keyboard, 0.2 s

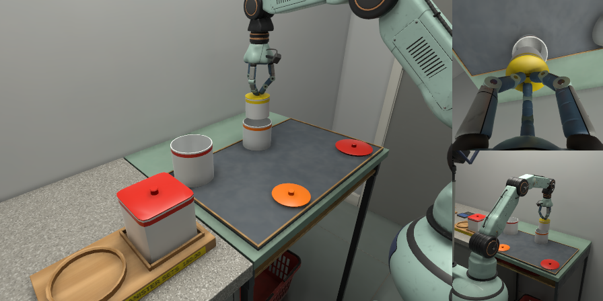R 98 278 929, 0 100 -2, -100 0 1, 10, tips 0 -12 146, 11 6 145, -12 7 146. Base. Camera 1393, -1 48 88, 100 3 0

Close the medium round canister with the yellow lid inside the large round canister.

> f1 s4 x10
